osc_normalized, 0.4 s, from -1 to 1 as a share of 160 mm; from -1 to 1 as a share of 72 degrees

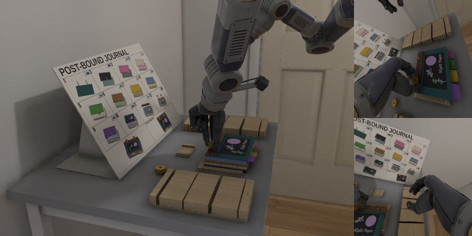R 460 -163 190, 9 32 -94, 95 -30 -1, 26, tips 15 27 124, 23 67 125, 6 68 126, -10 40 66, -21 39 60. L 449 34 57, 0 0 -100, -50 87 0, 18, tips 16 -27 124, 24 -60 125, 6 -59 125, -10 -40 61, -21 -39 55. Base. Camera 280 813 414, 30 -89 -34, -95 -31 -3

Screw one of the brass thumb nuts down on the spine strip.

[0.001, -0.002, -0.001, 0.000, 0.000, 0.000, 0.46, 0.000, 0.000, 0.000, 0.000, 0.000, 0.000, 0.000, 0.000, 0.000, 0.000, 0.000, 0.000, 0.000, 0.000, 0.000, -0.007, -0.007, 0.004, -0.004, -0.006, -0.702, 0.95, -0.003, -0.006, -0.002, 0.000, 0.000, 0.000, 0.000, 0.000, 0.000, 0.001, -0.007, -0.015, -0.004, -0.007, -0.015, 0.000, 0.000, 0.000]
